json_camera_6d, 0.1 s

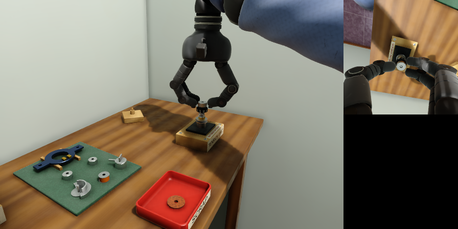R 77 -23 591, -1 93 38, -94 -13 30, 22, tips 0 -23 159, 15 22 160, -15 22 160. Base. Camera 289, 1 -93 -37
{"arm": {"position": [0.077, -0.023, 0.591], "rotation": [-0.330, 0.351, -0.876, -0.944, -0.133, 0.302], "gripper": 0.022, "thumb": [0.000, -0.023, 0.159], "index": [0.015, 0.022, 0.160], "middle": [-0.015, 0.022, 0.160]}, "base": [0.000, 0.000, 0.000]}

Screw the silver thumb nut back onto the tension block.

{"arm": {"position": [0.077, -0.024, 0.591], "rotation": [0.030, 0.372, -0.928, -0.999, -0.002, -0.033], "gripper": 0.022, "thumb": [0.000, -0.023, 0.159], "index": [0.015, 0.022, 0.160], "middle": [-0.015, 0.022, 0.160]}, "base": [0.000, 0.000, 0.000]}
